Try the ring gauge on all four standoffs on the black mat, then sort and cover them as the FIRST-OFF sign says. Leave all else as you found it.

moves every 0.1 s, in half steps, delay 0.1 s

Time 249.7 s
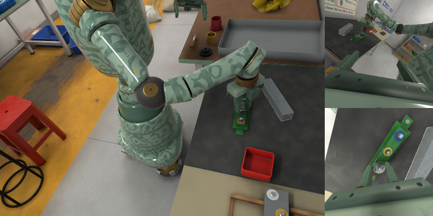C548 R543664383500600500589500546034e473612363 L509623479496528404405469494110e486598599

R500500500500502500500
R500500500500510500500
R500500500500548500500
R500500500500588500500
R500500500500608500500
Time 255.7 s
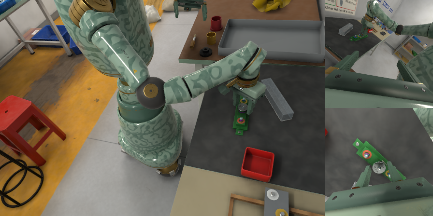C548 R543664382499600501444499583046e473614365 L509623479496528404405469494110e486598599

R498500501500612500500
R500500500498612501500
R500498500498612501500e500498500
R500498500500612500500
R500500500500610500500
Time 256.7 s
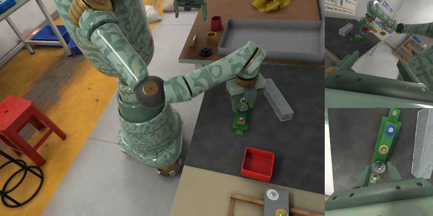C548 R542664382499600501600501509046e473611363 L509623479496528404405469494110e486598599

R500498500500610500500
R498498501500612500500e500500500
R498500501501612502500
R498500501501612502500
R499500498498612501500
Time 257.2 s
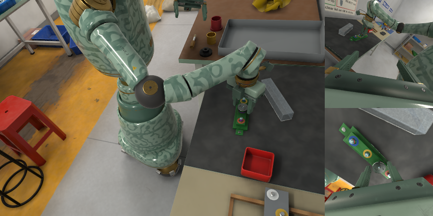C548 R542664383499600501557501418046e473610362 L509623479496528404405469494110e486598599

R499500498498610501500
R500498500500612500500
R501498502500612500500
R498498501500612500500
R498498501500612500500
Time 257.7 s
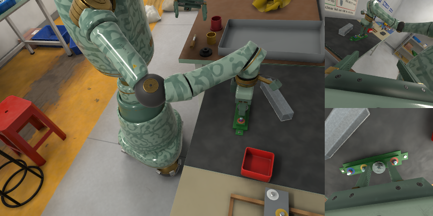C548 R543664382499600501467500406046e474608361 L509623479496528404405469494110e486598599

R500500500500612500500
R500500500500612500500
R499500498500604500500e499500498
R499498498500564500500
R498498501500522500500
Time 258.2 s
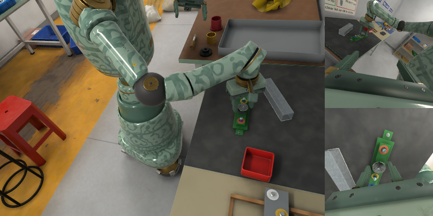C548 R543664382499600501401499490046e474606360 L509623479496528404405469494110e486598599

hold
R498500501500500500500
R500500500
hold
R498496501
R499496503500500500478
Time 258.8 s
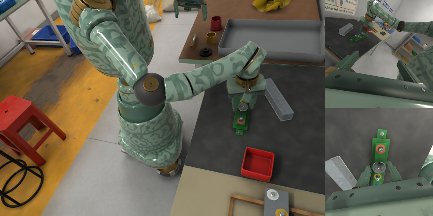C548 R543664382499600501400499500046e474606360 L509623479496528404405469494110e486598599

R499498503500498500500
R498498501500490500500
R498498501500452500500
R500498500500412500500
R500498500502392499500
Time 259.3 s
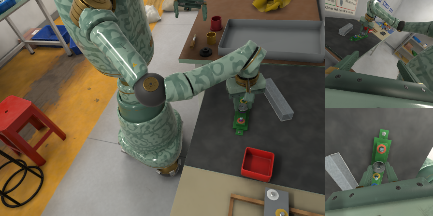C548 R542663383499600501401499484034e474606360 L509623479496528404405469494110e486598599

R498498501502388499500
R500498500500388500500
R501498502500390500500
R501498502502388499500e499512505
R499498503502388499500
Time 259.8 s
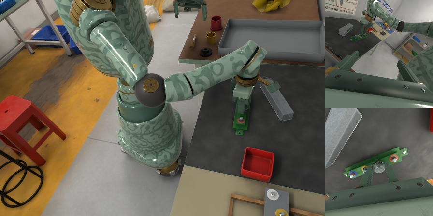C548 R542663383499600501462500407034e474607361 L509623479496528404405469494110e486598599

R499498503502388499500
R499498503500388500500
R499498503502388499500
R499498503502390499500
R499498503502390499500
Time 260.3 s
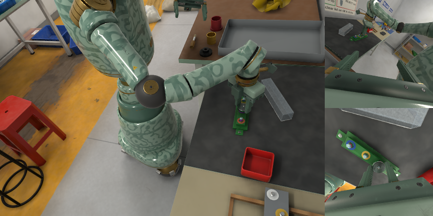C548 R542663382499600500562501422034e473609362 L509623479496528404405469494110e486598599

R499498503502388499500
R499498503502388499500e498510508
R499498503500388500500
R499500503500388500500
R499500503502388499500
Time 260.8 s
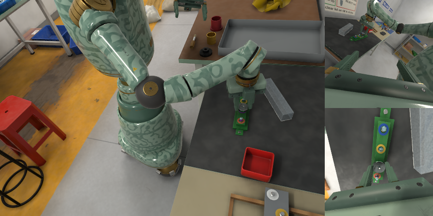C548 R543663382499600500599501514034e473611363 L509623479496528404405469494110e486598599

R499500503502388499500
R499498503502390499500
R498498501500388500500e499510505
R498498501500388500500
R498498501502390499500
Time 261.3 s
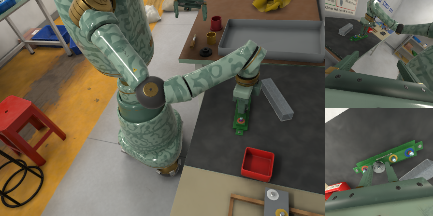C548 R543663383499600500537500593034e473613364 L509623479496528404405469494110e486598599

R498498501503388501500
R498500501500388500500
R498500501500396500512
R498498501500436500500
R500498500500486500500e500506504
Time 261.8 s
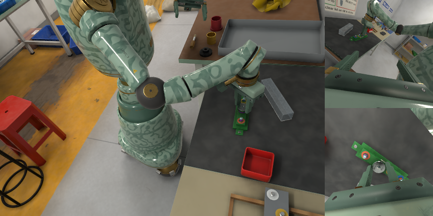C548 R542663383500600500440499580046e472614365 L509623479496528404405469494110e486598599

R500500500500544500500
R498500501501590502500
R499498498500610500500
R499498498500612500500
R500498500500612500500
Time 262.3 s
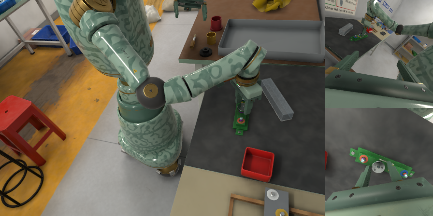C548 R542663383499600501481499598046e473613364 L509623479496528404405469494110e486598599

R500500500498612501500
R500500500498612501500e500498500
R498498501500610500500
R498498501500612500500
R500500500500612500500
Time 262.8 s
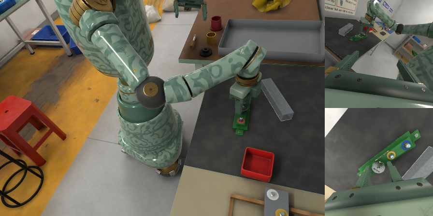C548 R542663383499600501575500566046e473612363 L509623479496528404405469494110e486598599

R500500500500612500500
R498498501500612500500
R498498501501610502500
R499498498501610502500
R499500498498612501500e501500502
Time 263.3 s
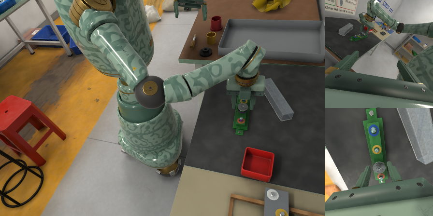C548 R542663383500600501594501467046e473610362 L509623479496528404405469494110e486598599

R500500500498612501500
R499500503500610500500
R500498500500612500500
R500498500500612500500
R500498500500612500500
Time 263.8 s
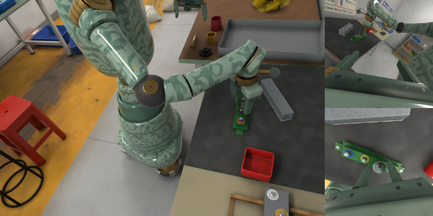C548 R542663383499600500529501404046e473609362 L509623479496528404405469494110e486598599

R498498501500610500500
R498500501500612500500
R500500500500612500500
R499500498500612500500
R500498500500612500500
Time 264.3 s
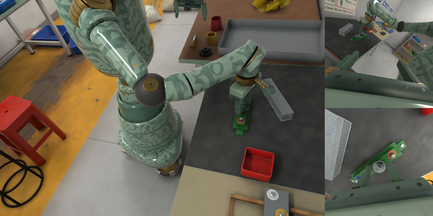C548 R542663383499600500424500435046e474607361 L509623479496528404405469494110e486598599

R498498501500604500500
R498498501500564500500
R500498500500522500500
hold
hold
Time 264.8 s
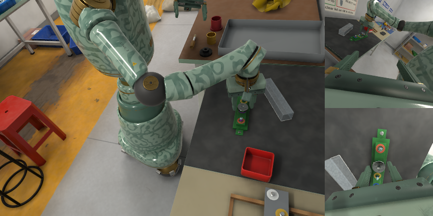C548 R542663383499600500400499500046e474605360 L509623479496528404405469494110e486598599

R498500501500498500478
R498500501500490500500
R498500501500452500500e498510504
R500498500502412499500
R500498500502394499500
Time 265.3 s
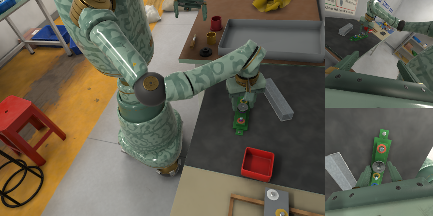C548 R542663383499600501401499484046e474606360 L509623479496528404405469494110e486598599

R499498498500390500500
R499498498500388500500
R500498500500388500500
R500498500499388498500
R500498500499388498500
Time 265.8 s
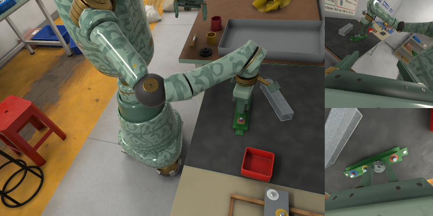C548 R542663383499600501462501407035e473607361 L509623479496528404405469494110e486598599

R500498500502388499500e499512505
R502498499502390499500
R503500501501388497500
R501498502499388498500
R501498502499388498500
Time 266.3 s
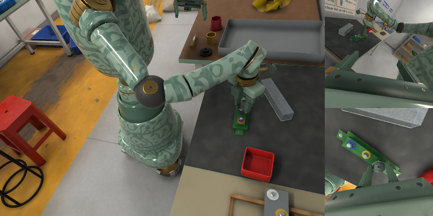C548 R542663383499600501553502415035e473610362 L509623479496528404405469494110e486598599

R501498502502388499500
R502498503502390499500
R502498503502390499500
R500498504502388499500e495512507
R500498504503388498500
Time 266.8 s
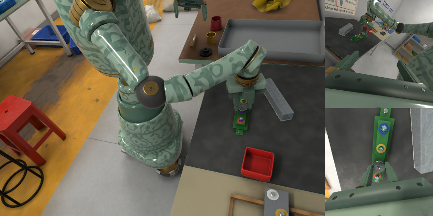C548 R542663382499600500600501503035e473610363 L509623479496528404405469494110e486598599

R500500504503388498500
R499500505502388499500
R499500505502388499500
R499498505503388501500
R498498504503388501500
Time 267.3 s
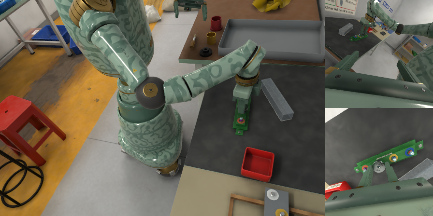C548 R543663382500600500538500593035e473612364 L510623479496528404405469494110e486598599

R498498504501388502500e500510507
R498498504501388502500
R498500504501396502512
R497500502503434501500
R497500502502486499500
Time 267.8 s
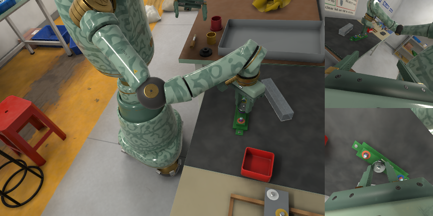C548 R543663383499600500440500580047e473614365 L509623479496528404405469494110e486598599

R498500501500544500500
R500500500499588503500
R500498500500606500500
R500498500500610500500
R497498499500610500500e500498500
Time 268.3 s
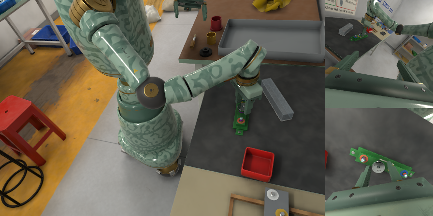C548 R543663383499600501480499598047e473613364 L509623479496528404405469494110e486598599

R499498498498608501500
R500500500498608501500
R500500500500610500500
R500498500500610500500
R498498501500610500500
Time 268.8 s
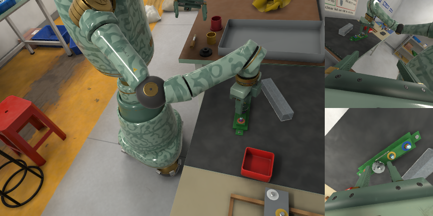C548 R543663383499600501573500568047e473612364 L509623479496528404405469494110e486598599

R498500501500610500500
R498500501500608500500
R500498500500608500500
R500498500500610500500e503498501
R500500500501610502500
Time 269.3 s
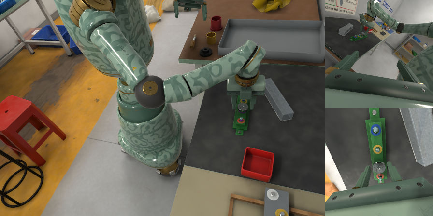C548 R542663383500600501598500483047e473610362 L509623479496528404405469494110e486598599

R498500501501610502500
R499498498498608501500
R500498500498608501500
R498500501500610500500
R498498501500610500500
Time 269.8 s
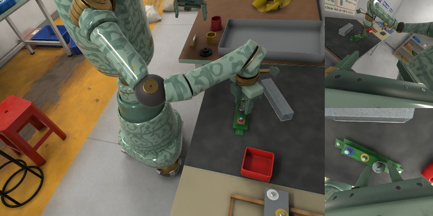C548 R543663383499600500527500404047e473608362 L509623479496528404405469494110e486598599

R500498500500610500500
R500500500500610500500
R500500500500610500500
R500498500500608500500e499500498
R498498501500608500500
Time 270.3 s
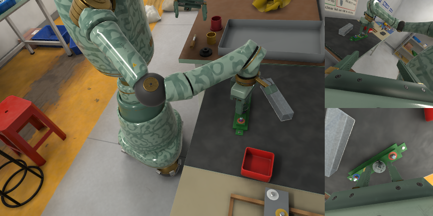C548 R543663383499600500431500428047e474606361 L509623479496528404405469494110e486598599

R498500501500610500500
R499498498500610500500
R497500499500602500500
R500498500500564500500
hold
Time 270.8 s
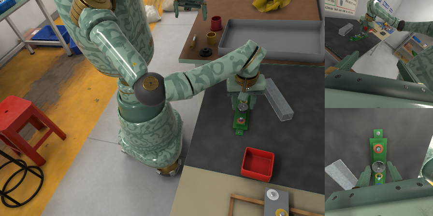C548 R542663383499600501402499519047e474605360 L509623479496528404405469494110e486598599

hold
R498500501500500500500
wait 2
R500500500
R499502498500500500478
R499502498500498500500
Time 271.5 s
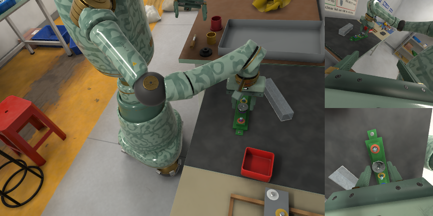C548 R542663383499600501404499529047e474605360 L509623479496528404405469494110e486598599

R498500501500490500500
R498500501500452500500
R498500501500412500500
R500500500500392500500
R500500500502388499500
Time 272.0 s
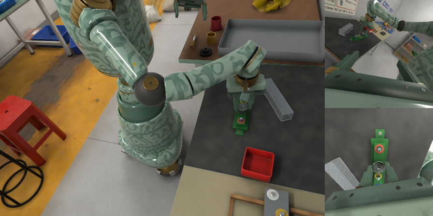C548 R542663383499600500400499495034e474606360 L509623479496528404405469494110e486598599

R500500500502388499500e497512506
R500500500500388500500
R498500501500388500500
R498500501500390500500
R500500500500390500500
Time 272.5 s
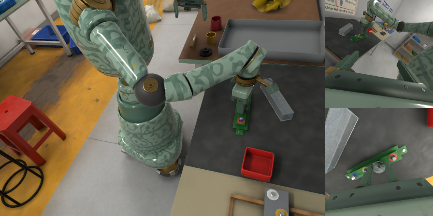C548 R542663383499600501455500411034e473608361 L509623479496528404405469494110e486598599

R500500500502388499500
R498500501502388499500
R498500501500388500500e499512505
R498500501500388500500
R499500503500388500500
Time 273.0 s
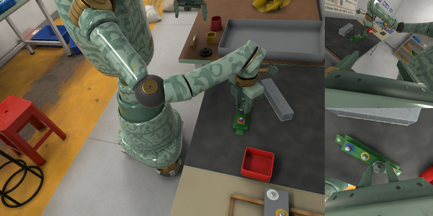C548 R542663382499600501554501416034e473609362 L509623479496528404405469494110e486598599

R499500503500388500500
R498500501502388499500
R498500501503390501500
R498500501501390502500
R498500501500388500500e500510507
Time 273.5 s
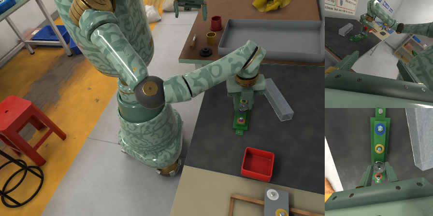C548 R542663382500600501600500505034e473611362 L509623479496528404405469494110e486598599

R498500501502388499500
R498500501502388499500
R498500501500388500500
R498500501500388500500
R498500501500388500500
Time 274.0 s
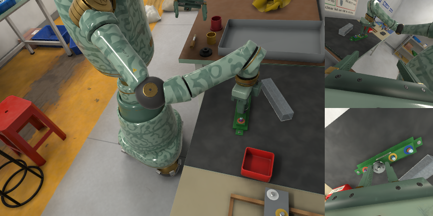C548 R543663383500600501546500589034e473612364 L509623479496528404405469494110e486598599

R498500501500388500500e500510507
R498500501501390502500
R498500501501390502500
R498500501500396500512
R497500499502434499500
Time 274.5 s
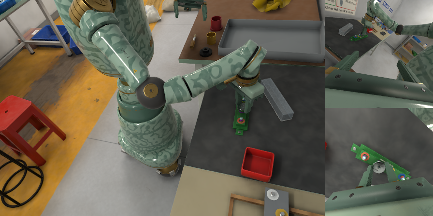C548 R543663383499600501446499584034e473614365 L509623479496528404405469494110e486598599

R497498499500486500500
R500498500500544500500
R500498500500588500500
R500500500500608500500e500500500
R500500500500612500500
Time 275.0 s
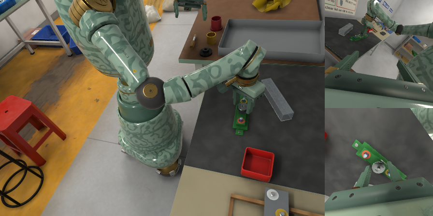C548 R542663383499600501450499587046e472613364 L509623479496528404405469494110e486598599

R500500500500612500500
R500498500500612500500
R498498501500612500500
R499498498500610500500
R499498498499612503500
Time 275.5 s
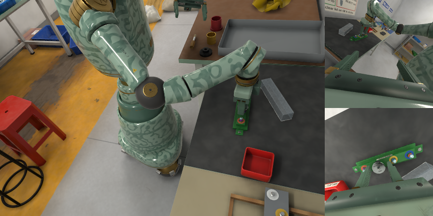C548 R542663383500600501550499586046e472612363 L509623479496528404405469494110e486598599

R500500500499612503500
R500500500500610500500e500500500
R498498501500610500500
R498498501500612500500
R500500500498612501500
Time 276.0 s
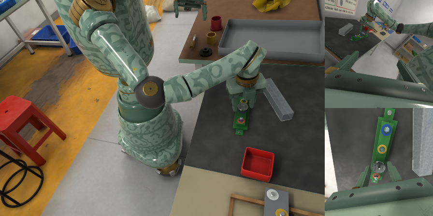C548 R542663383499600501600501500046e473611363 L509623479496528404405469494110e486598599

R500498500500610500500
R498498501500612500500
R498500501500612500500
R500500500500610500500
R500498500500612500500
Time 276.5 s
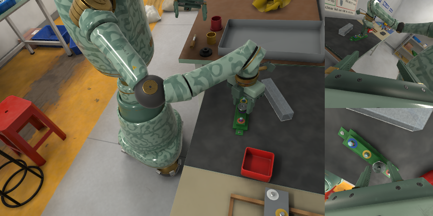C548 R542663383500600501550501413046e473609361 L509623479496528404405469494110e486598599

R500498500501612502500
R498500501501612502500e501500502
R499500498500612500500
R500500500500610500500
R500498500500610500500
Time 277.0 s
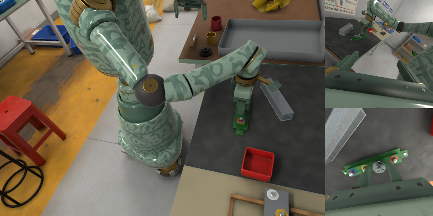C548 R542663383499600501450500413046e473608361 L509623479496528404405469494110e486598599

R498498501498612501500
R498498501498612501500
R500498500500612500500
R500500500500604500500
R500500500500564500500
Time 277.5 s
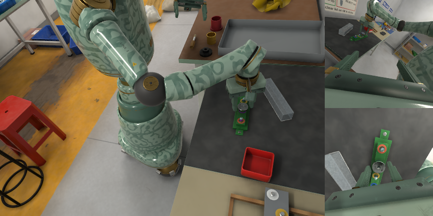C548 R542663383499600500400499500046e474605360 L509623479496528404405469494110e486598599

R498498501500522500500
R498498501
hold
R500500500500500500478
hold
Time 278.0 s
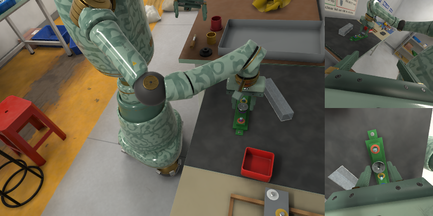C548 R542663383499600500404499528046e474605360 L509623479496528404405469494110e486598599

R500498500500490500500
R498498501502452499500
R498498501502412499500
R500500500500392500500
R500500500500388500500e499512505
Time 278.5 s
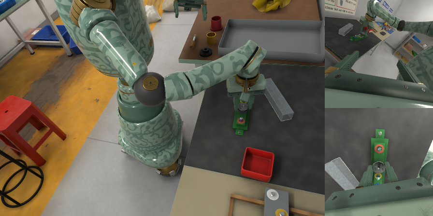C548 R542663383499600501400499495035e474605360 L509623479496528404405469494110e486598599

R498498501500388500500
R498498501502390499500
R500498500502388499500
R500498500500388500500
R498498501500390500500
